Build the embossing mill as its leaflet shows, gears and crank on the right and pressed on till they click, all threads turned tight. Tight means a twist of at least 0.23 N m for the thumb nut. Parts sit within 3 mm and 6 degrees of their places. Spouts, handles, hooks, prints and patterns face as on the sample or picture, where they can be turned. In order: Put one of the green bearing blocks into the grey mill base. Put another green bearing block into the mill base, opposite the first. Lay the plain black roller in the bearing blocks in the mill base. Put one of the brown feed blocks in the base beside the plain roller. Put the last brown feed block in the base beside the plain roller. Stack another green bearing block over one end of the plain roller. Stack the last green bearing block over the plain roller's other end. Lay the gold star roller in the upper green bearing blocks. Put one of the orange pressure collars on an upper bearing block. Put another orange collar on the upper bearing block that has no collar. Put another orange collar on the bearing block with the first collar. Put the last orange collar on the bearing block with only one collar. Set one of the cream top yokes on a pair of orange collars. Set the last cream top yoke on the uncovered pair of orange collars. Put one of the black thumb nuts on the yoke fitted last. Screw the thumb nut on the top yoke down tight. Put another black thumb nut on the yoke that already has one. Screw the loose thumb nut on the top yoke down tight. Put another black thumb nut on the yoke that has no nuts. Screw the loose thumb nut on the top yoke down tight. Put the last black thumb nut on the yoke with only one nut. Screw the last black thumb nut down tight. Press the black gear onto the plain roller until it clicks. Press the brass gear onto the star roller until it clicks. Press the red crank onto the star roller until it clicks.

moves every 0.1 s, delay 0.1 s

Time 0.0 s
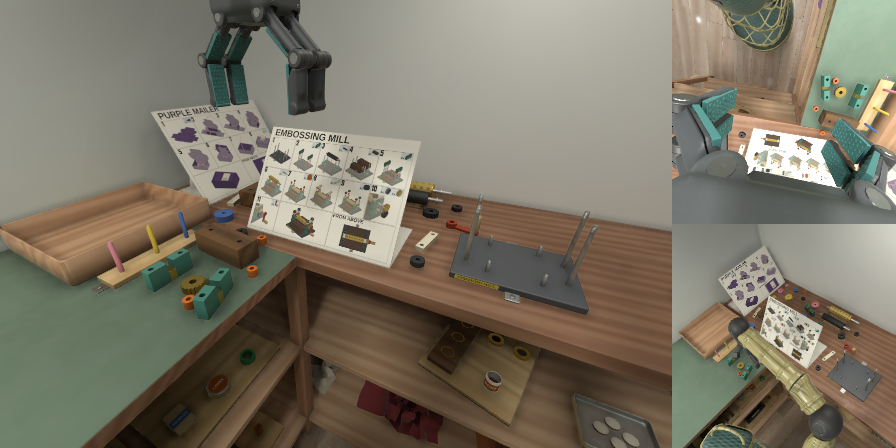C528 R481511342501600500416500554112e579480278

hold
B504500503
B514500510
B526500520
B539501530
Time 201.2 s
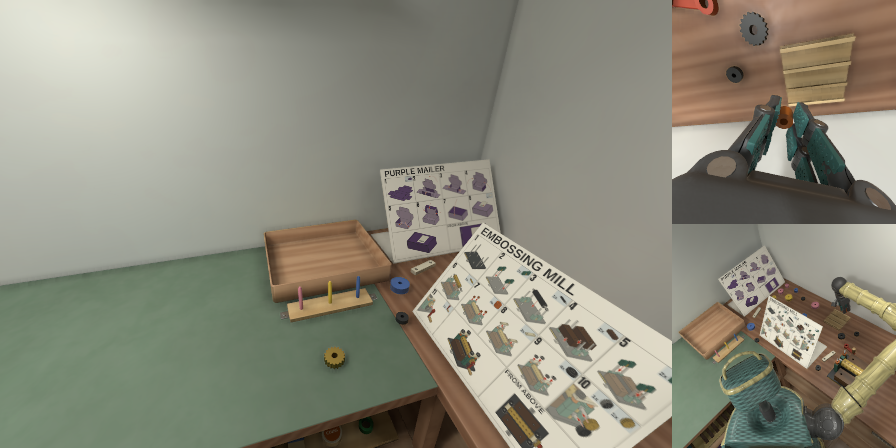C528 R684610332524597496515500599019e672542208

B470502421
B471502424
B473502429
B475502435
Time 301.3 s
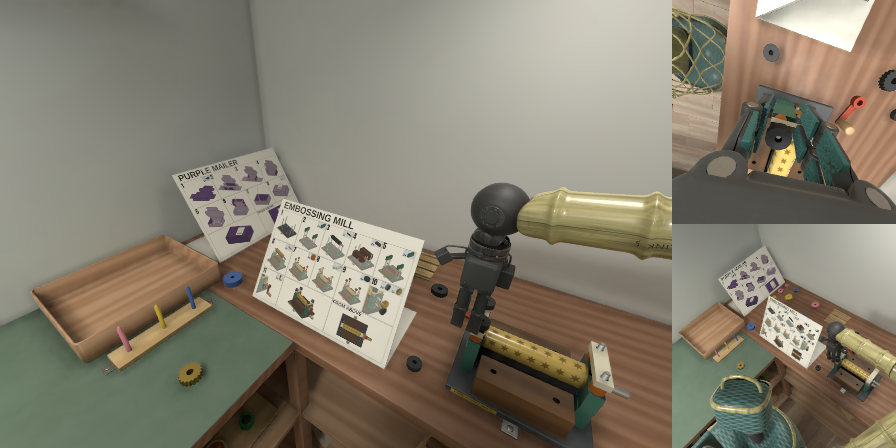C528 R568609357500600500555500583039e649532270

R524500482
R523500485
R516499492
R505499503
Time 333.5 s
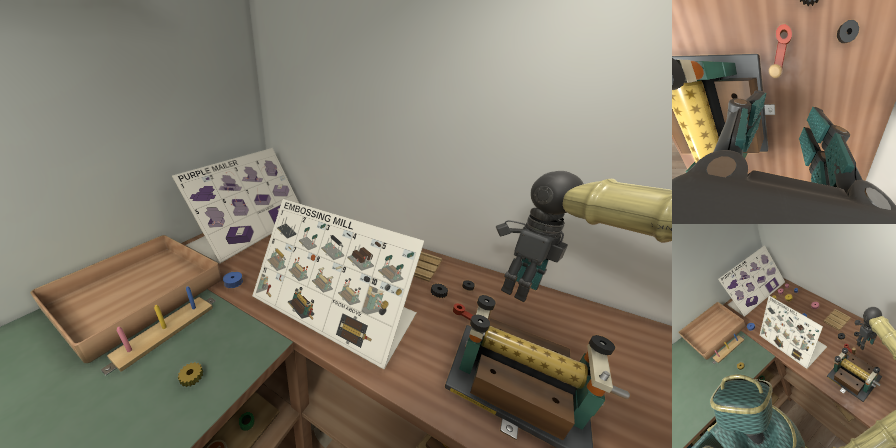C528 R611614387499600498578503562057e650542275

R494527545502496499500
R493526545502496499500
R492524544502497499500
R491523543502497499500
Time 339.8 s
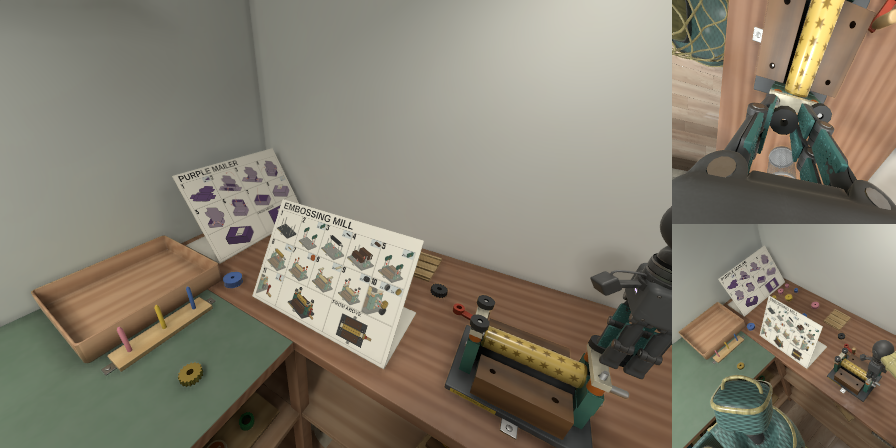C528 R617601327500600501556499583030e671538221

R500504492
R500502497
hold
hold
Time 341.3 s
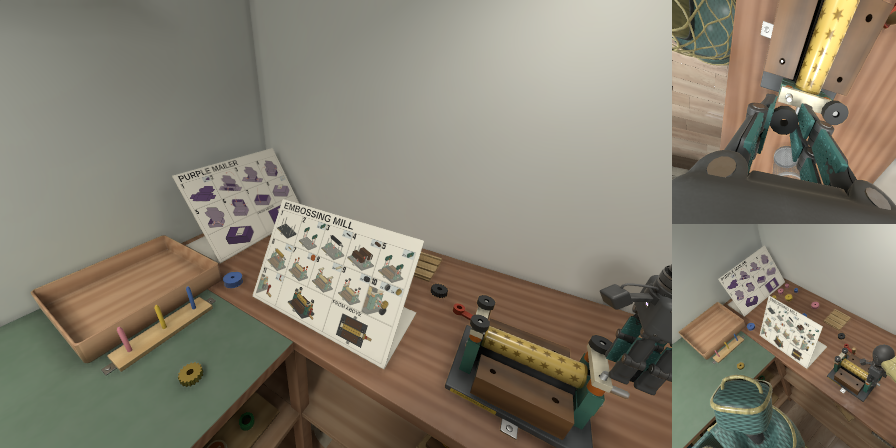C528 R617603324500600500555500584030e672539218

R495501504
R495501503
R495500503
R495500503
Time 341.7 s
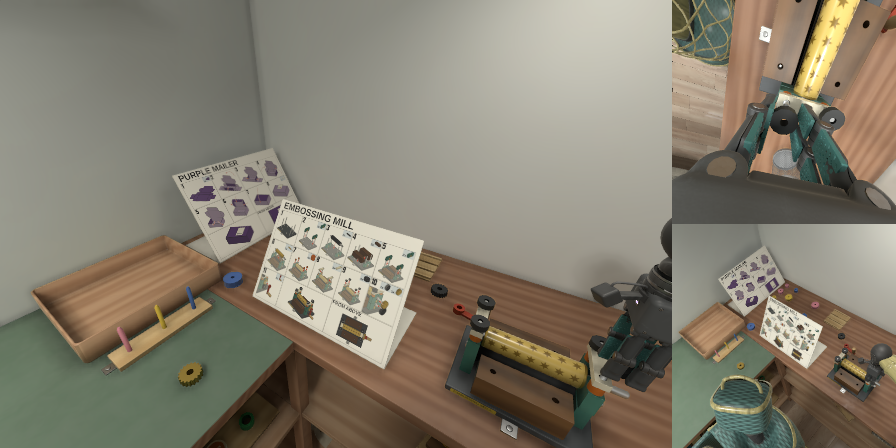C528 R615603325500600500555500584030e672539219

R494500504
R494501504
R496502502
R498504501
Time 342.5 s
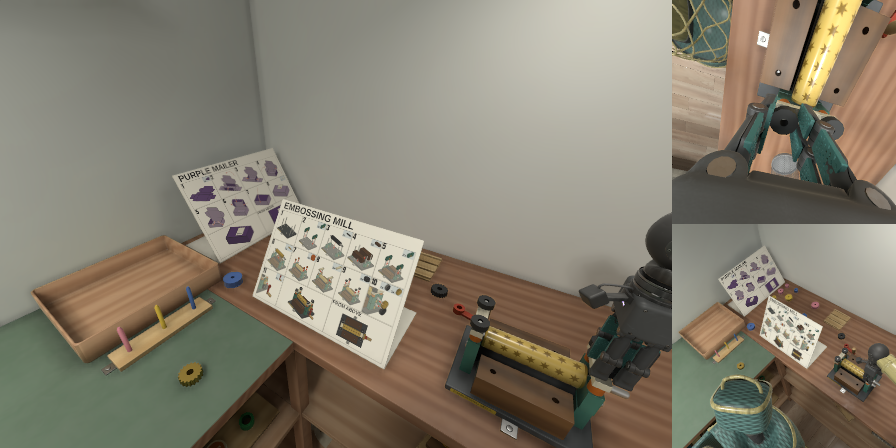C528 R613606327500600500555500584030e671539222

R499505500
R499505500
R499504500
R499504501
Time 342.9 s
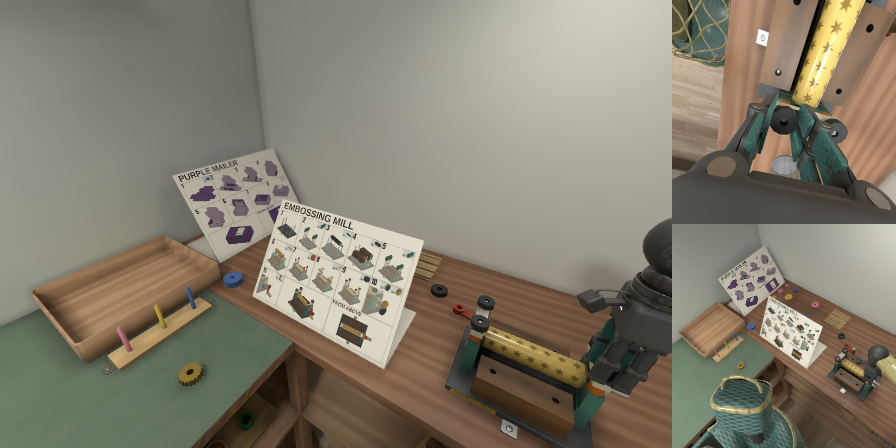C528 R613608327500600500555500584030e671540222

R499504501
hold
hold
R499500501
hold
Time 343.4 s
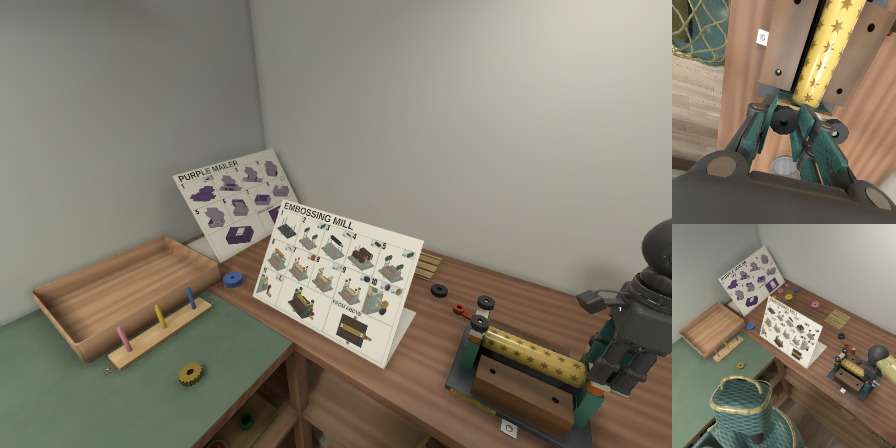C528 R613608327500600500555500584030e672540223

hold
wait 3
R499501501
R499501500500500500510
R499501500500500500508
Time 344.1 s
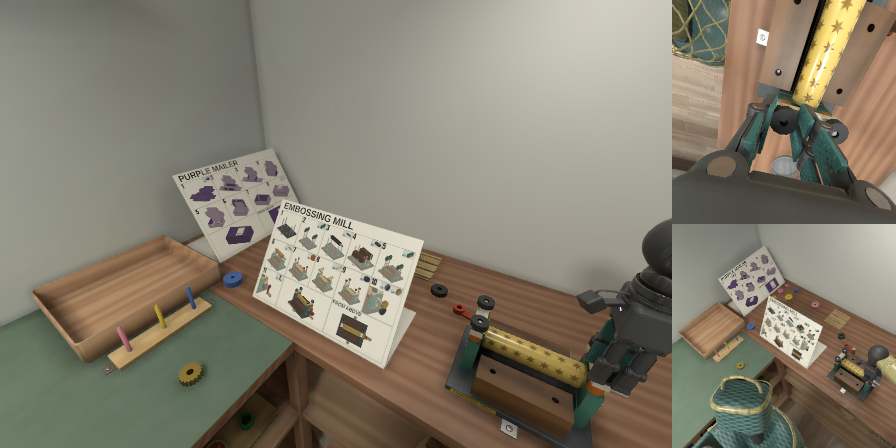C528 R613608327500600500555500584030e671540222

hold
hold
R499500501
R497500505
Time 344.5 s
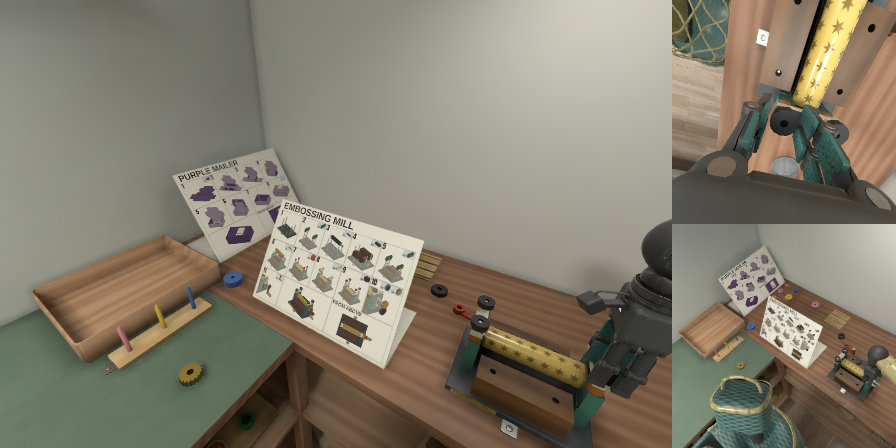C528 R613609327500600500555500584038e672540222

R494500509
R488500509
R485499507
R491499500
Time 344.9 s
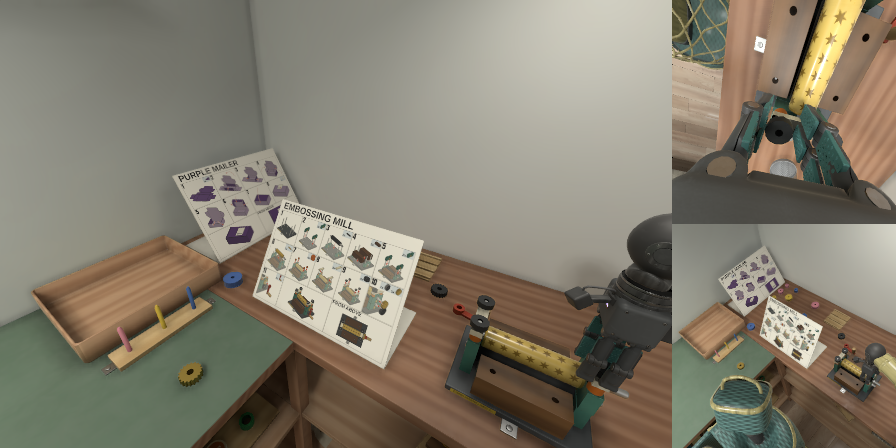C528 R610609330500600500555500584038e670539226

R502500491
R516500484
R524500481
R522500485
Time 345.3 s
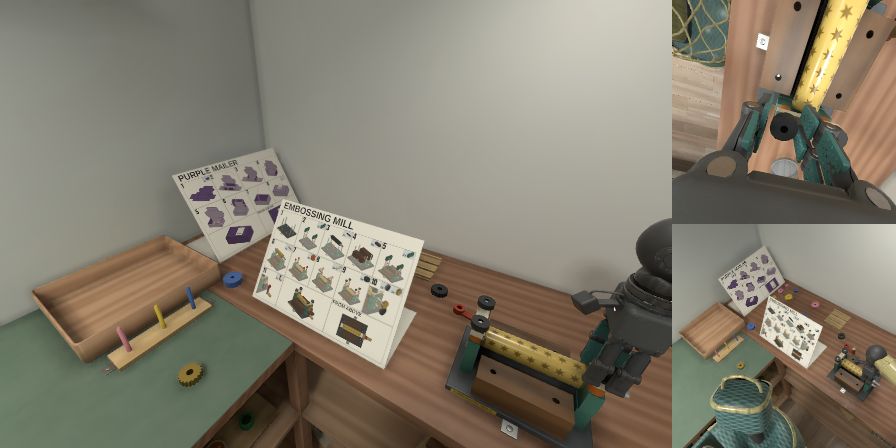C528 R613609326500600500555500584038e671539223

R515500493
R505499502
R496499510
R484500516
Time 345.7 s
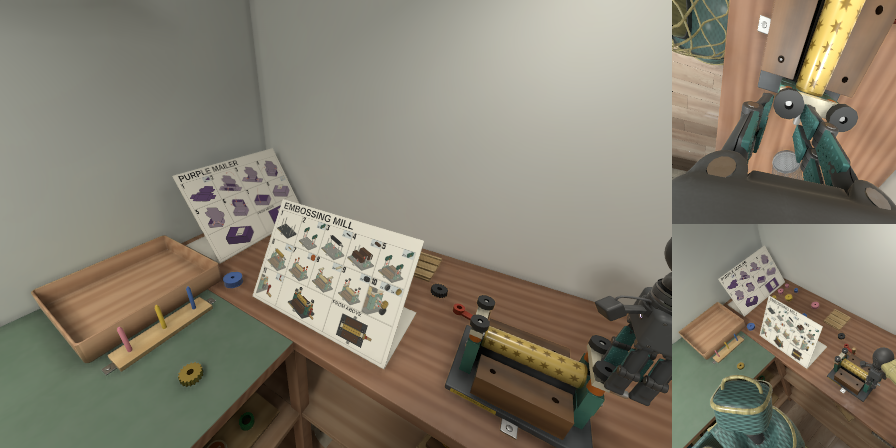C528 R617609325500600500555500584039e672540219

R476500519e494496527
R476500515
R483500507501501500500
R494499498
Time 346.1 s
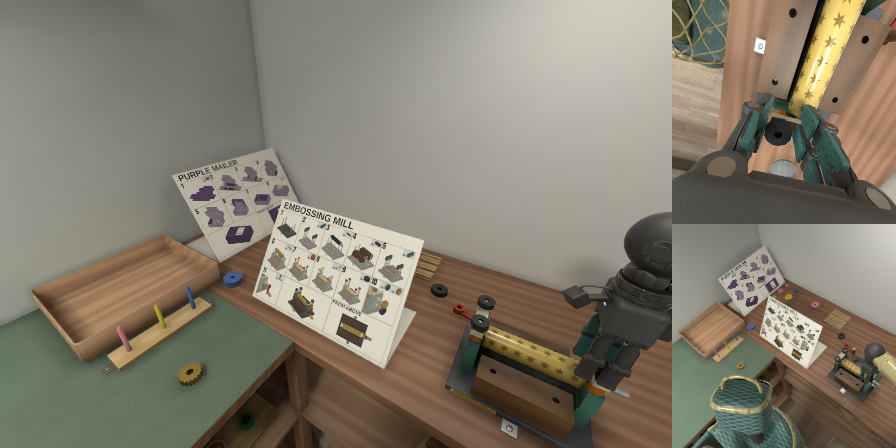C528 R609609330500600499555501584038e670539226

R504499490
R516500485
R523500481
R522500485
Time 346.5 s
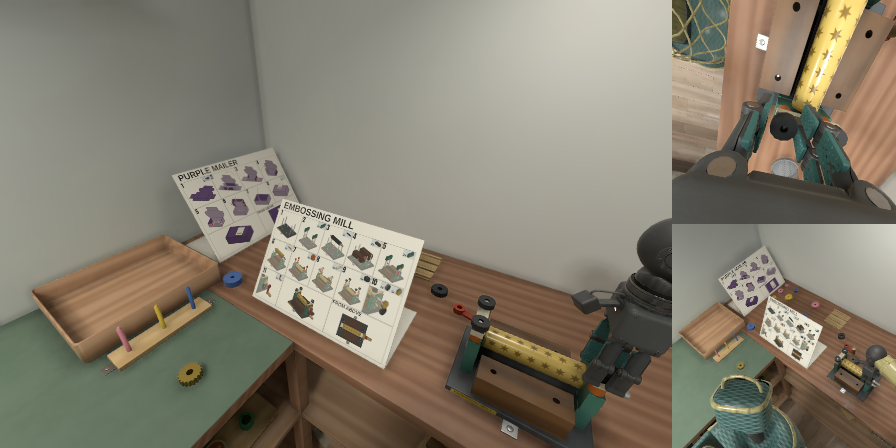C528 R613609326500600501555499583038e671539223

R516499493
R505499502
R495500510
R483500516
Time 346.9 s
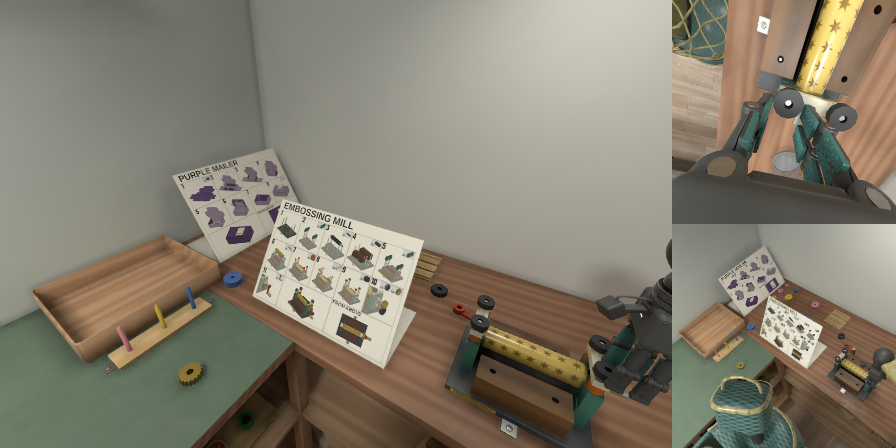C528 R618608325499600501555500583038e673541217

R476500519
R477500515
R484500507
R494500497e501502500
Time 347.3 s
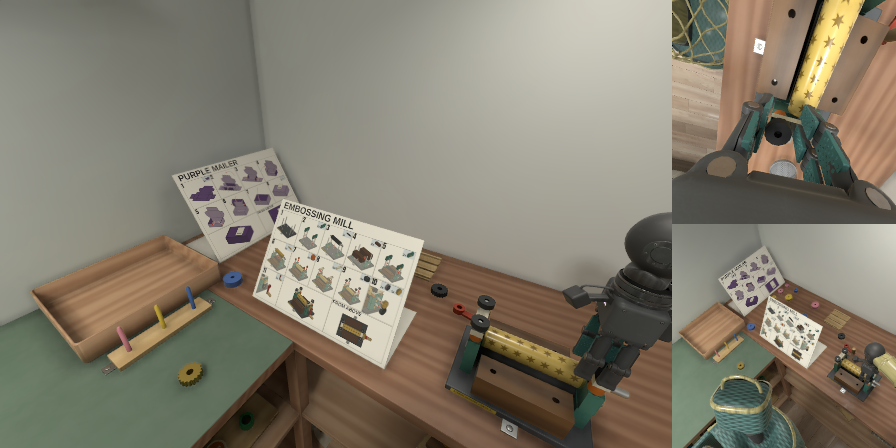C528 R609609330500600500555500583038e670538226

R503500490e504506491
R516500485
R523499481
R522499485
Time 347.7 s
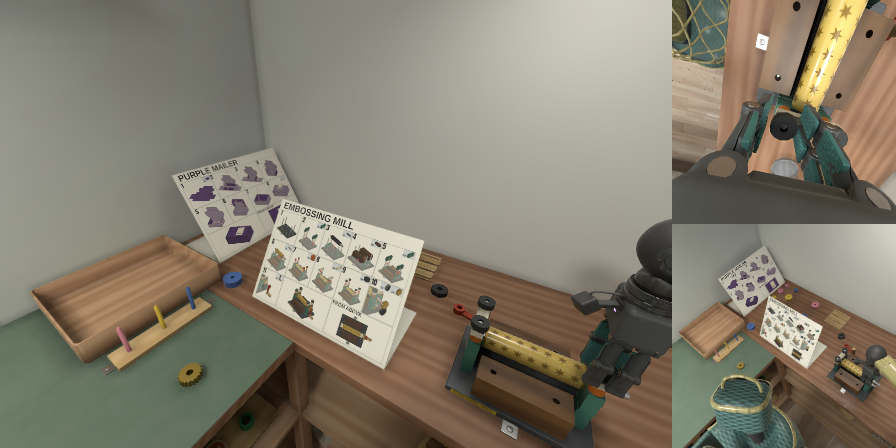C528 R614609325500600501555499583039e672540220

R516499493
R505499502
R495500510
R483500516
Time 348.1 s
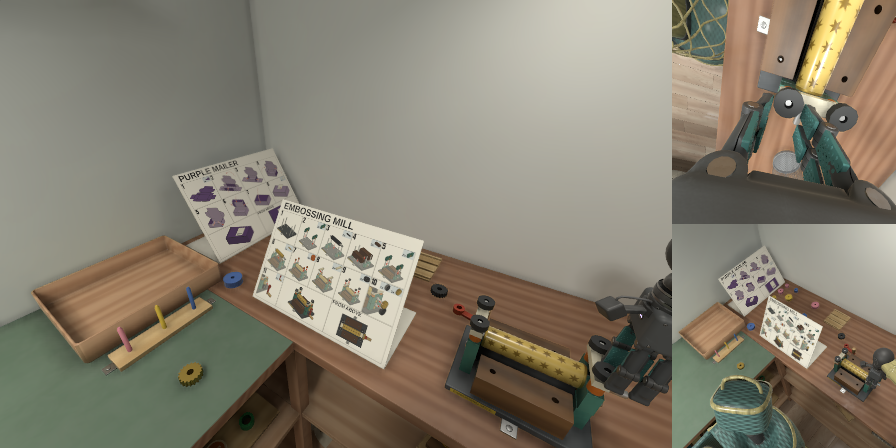C528 R618609325499600501555500583038e673541217

R476499519
R477499515
R483499507
R494499498
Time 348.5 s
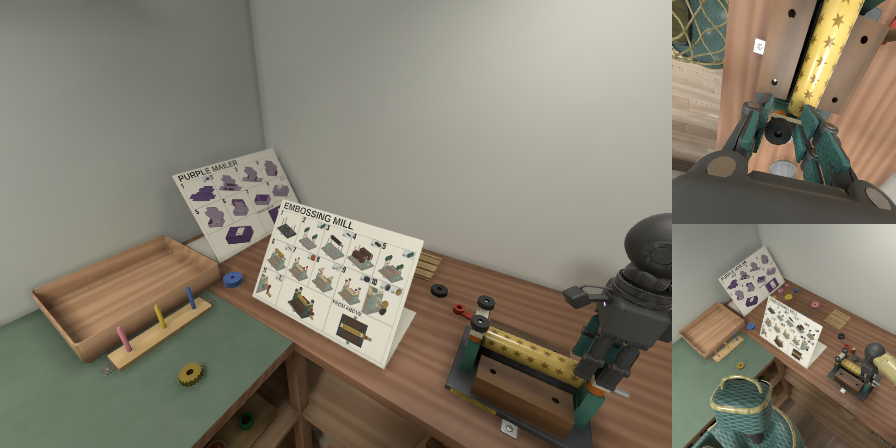C528 R609609330500600500555500583038e670538227

R504500490
R516500485
R523500481e509511472
R522500485
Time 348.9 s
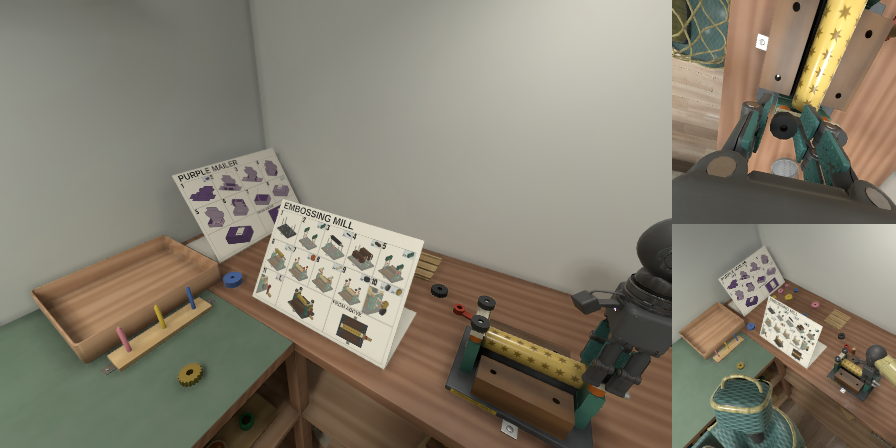C528 R614609325500600501555499583039e672540220

R516500493
R505500502
R495500510
R483500516
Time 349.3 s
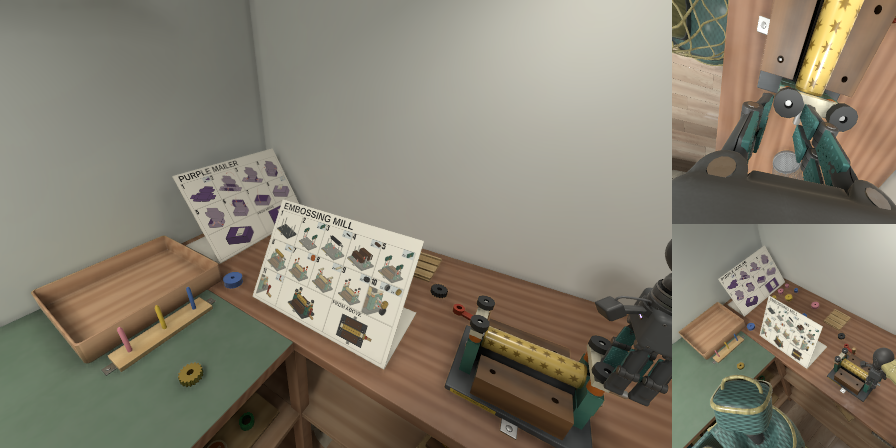C528 R618609325499600501555500583038e673542217

R476499519
R477499515
R483499507
R494499497
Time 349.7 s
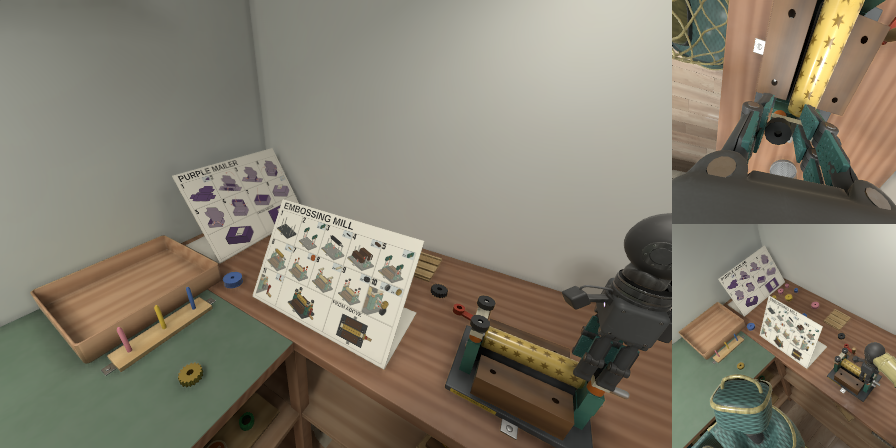C528 R609609330500600500555500583038e670538226

R504500490
R516500485
R523500481
R522500485e507510477
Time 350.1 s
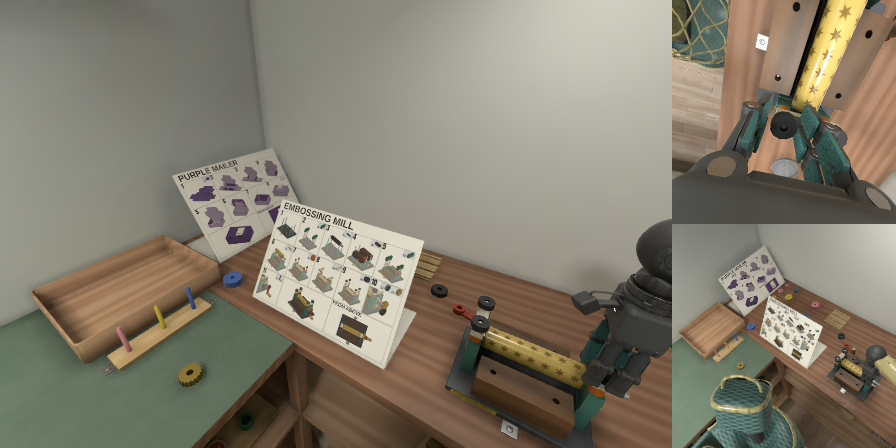C528 R613609326500600501555499583038e671539223

R516500493
R506499502
R495499510
R483500516
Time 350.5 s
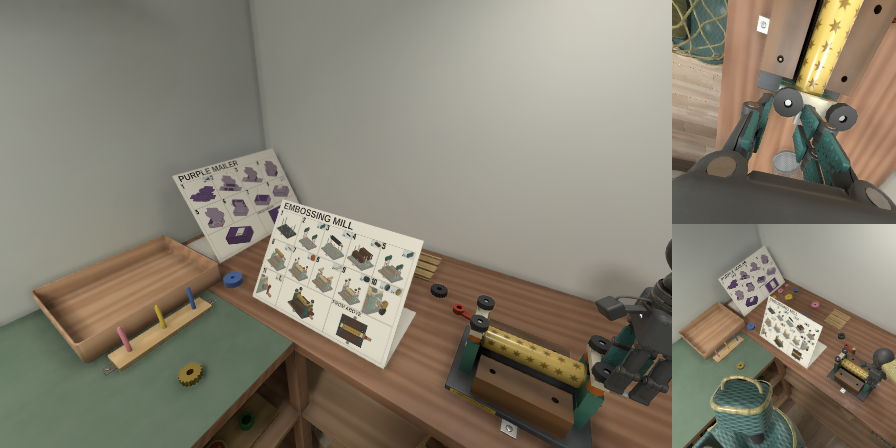C528 R618609325499600500555500583038e673541217

R476500519
R477500515
R484500507
R495499497
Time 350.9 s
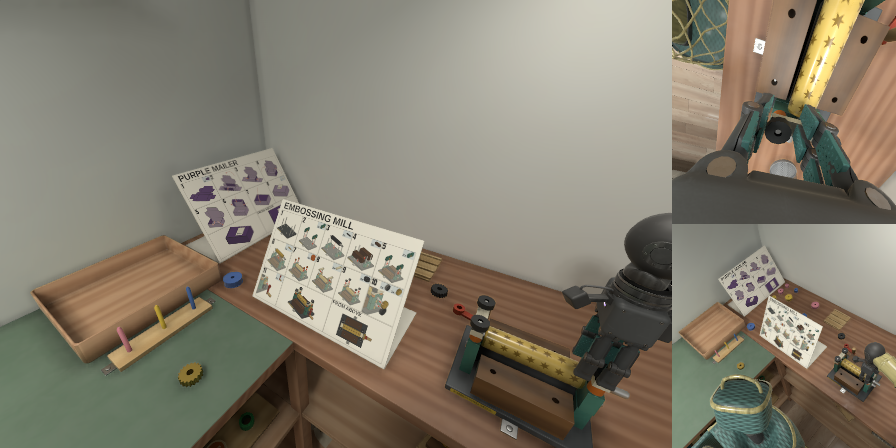C528 R609609330500600500555500583038e670538226

R504499490
R511500491
R513500493500500500484
R509500496
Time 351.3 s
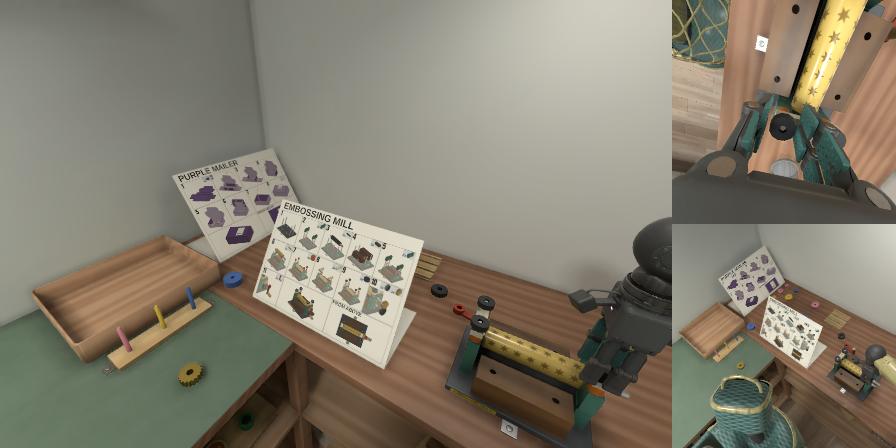C528 R611609327500600501555500583037e671538224

R503500498499500500500
hold
R503500498499504500500
R503500498499522500500e500499499
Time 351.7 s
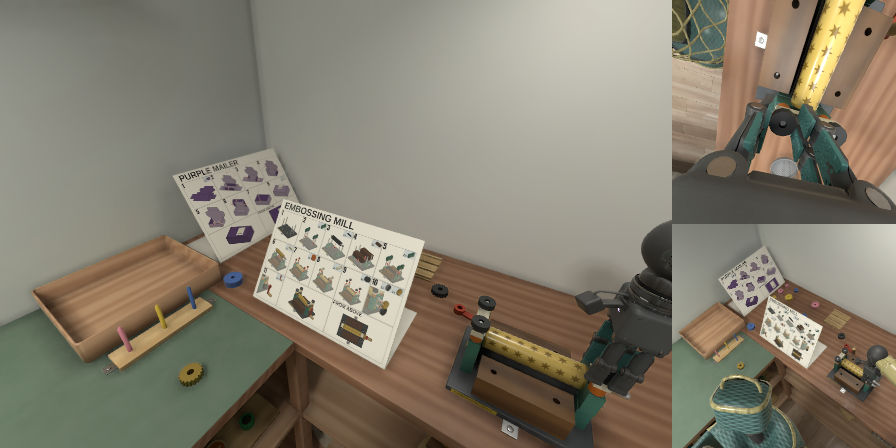C528 R613609327500600501556499583032e672539222

R503500498498540500500
R503500497498534500500
R502500497
hold
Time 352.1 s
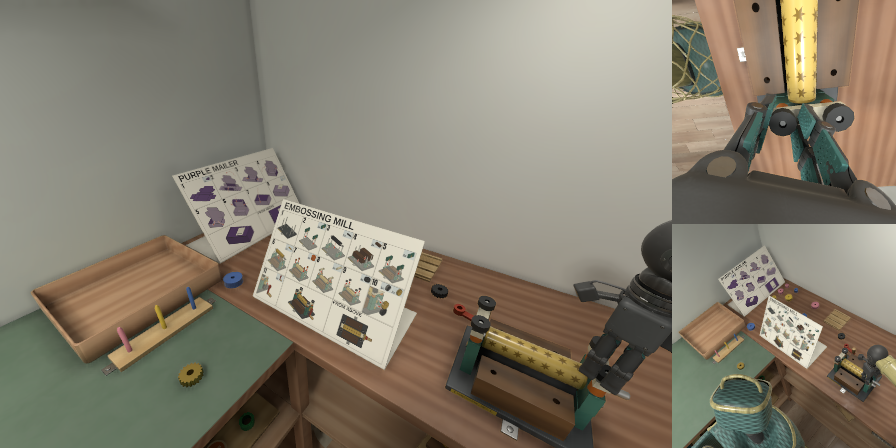C528 R613609327500600501584499555032e671537222

hold
R500500499500500500500
hold
hold
hold
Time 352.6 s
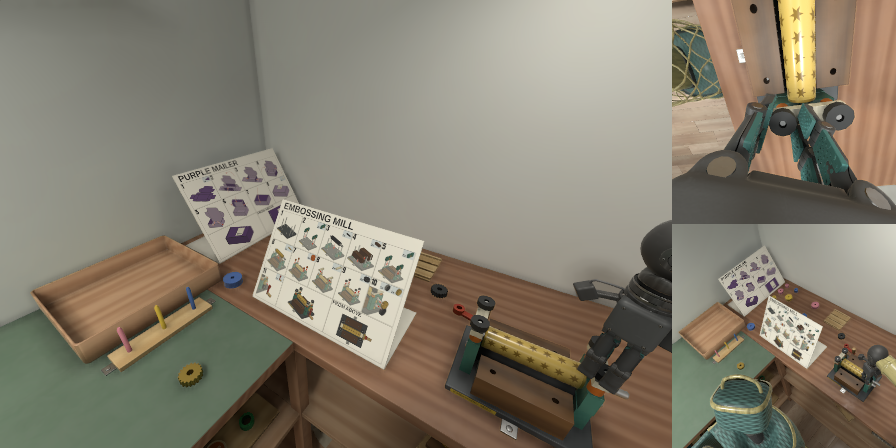C528 R613609328499600502584500554032e671537222

R500500500500500500500
hold
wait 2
R499500500500500500510
hold
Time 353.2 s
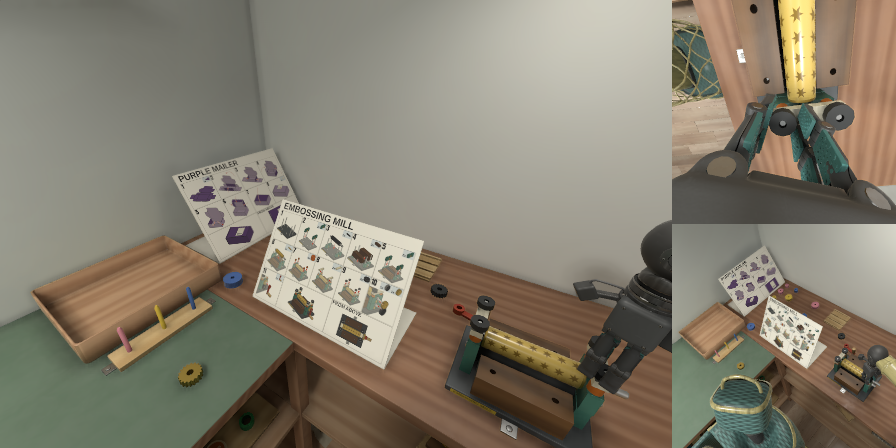C528 R613609328499600502584500554036e671537222

hold
R500499500
hold
R500497499499501500500
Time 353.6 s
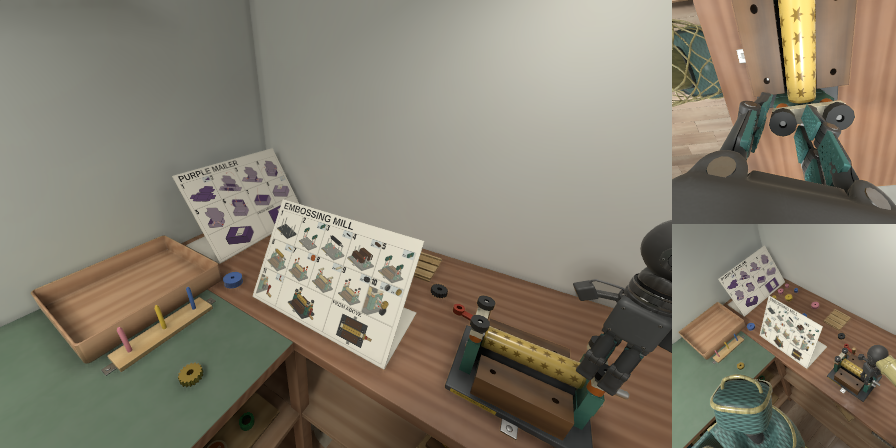C528 R613609328499600502584500554042e671537222

R501494498498502500500
R499489503499503500500
R495487511501504500526
R490487521503510501500
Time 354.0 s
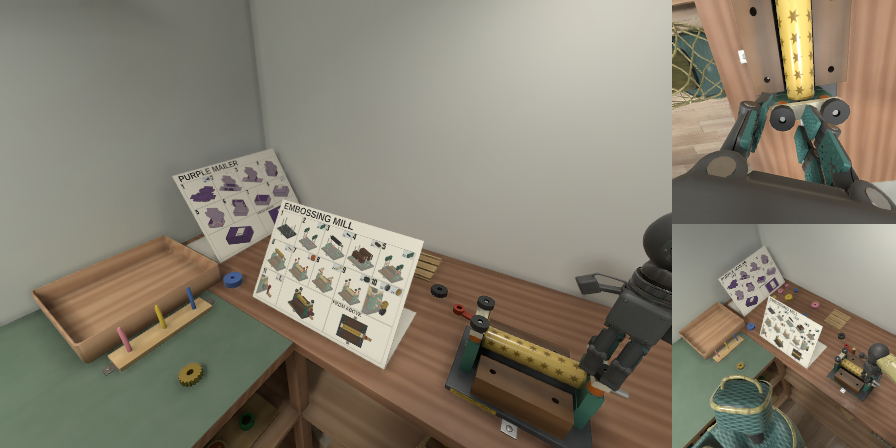C528 R613606329499600501586500551042e670536223

R487489530504516502500
R485491535506522504500
R484493538507526506500
R483494538506529508500
